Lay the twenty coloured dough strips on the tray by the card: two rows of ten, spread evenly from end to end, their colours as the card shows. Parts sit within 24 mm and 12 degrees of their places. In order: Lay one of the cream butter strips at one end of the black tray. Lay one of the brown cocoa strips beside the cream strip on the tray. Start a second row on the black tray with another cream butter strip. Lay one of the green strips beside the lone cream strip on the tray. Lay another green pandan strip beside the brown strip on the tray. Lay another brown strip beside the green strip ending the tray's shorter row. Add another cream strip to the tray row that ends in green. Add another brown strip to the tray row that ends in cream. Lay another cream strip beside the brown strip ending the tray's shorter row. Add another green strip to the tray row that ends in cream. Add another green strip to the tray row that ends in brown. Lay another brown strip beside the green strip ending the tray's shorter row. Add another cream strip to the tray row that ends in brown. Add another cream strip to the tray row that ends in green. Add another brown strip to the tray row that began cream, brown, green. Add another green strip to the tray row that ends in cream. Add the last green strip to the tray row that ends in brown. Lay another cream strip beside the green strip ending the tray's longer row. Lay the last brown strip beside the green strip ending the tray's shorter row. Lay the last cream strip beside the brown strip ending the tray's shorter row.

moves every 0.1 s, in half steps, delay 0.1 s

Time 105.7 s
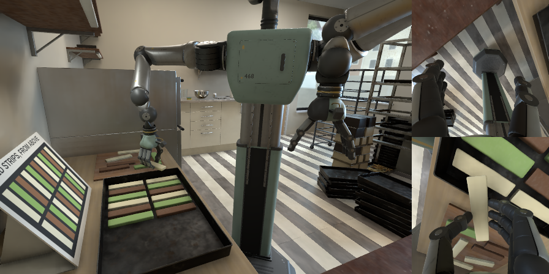C516 R438597484501599510449509414028t500476644i523522646m500522646r477523646e421478532 L580547399501600501403501525126t500576645i523426647m500426647r477426647e645439394

R551498407504468497500
R551498409504468500500e480530362
R551498407504468500500e492524357
R551498407504468497500e505518361
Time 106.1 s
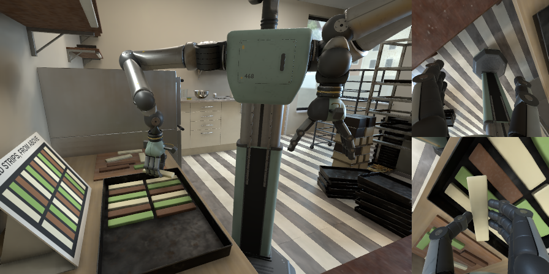C516 R449597463499599513472512405028t500476644i523522646m500522646r477523646e414485504 L580547399501600501403501525126t500576645i523426647m500426647r477426647e645439394

R551498407504468497500
R551498409503468499500
R554498406504466497500
R554500406505466498500e546502373
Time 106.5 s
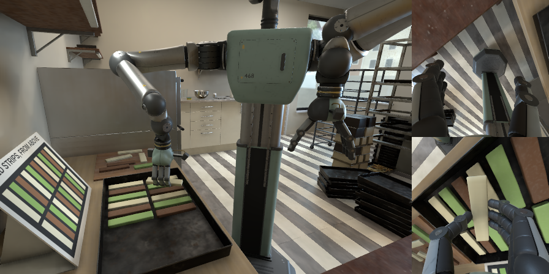C516 R460597442497599515496515401028t500476644i523522646m500522646r477523646e417489475 L580547399501600501403501525126t500576645i523426647m500426647r477426647e644439394

R552500405503468499500e557490374
R551504405503468499500e565496385
R549510408504468497500e568508402
R542522425504470497500e565518421
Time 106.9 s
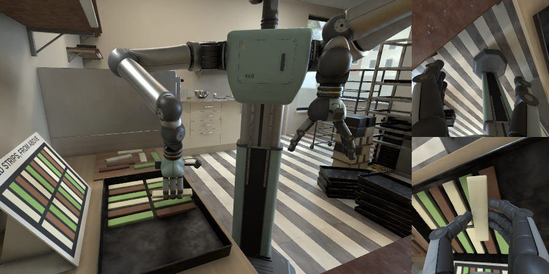C516 R471597421494598518521519404028t500477644i523522646m500522646r477523646e428489449 L580547399501600501403501525126t500576645i523426647m500426647r477426647e645439394

R534530441501476498500e558522438
R518530469500484500500e539520464
R505522489500492500500e519514485
R502514501e507508495
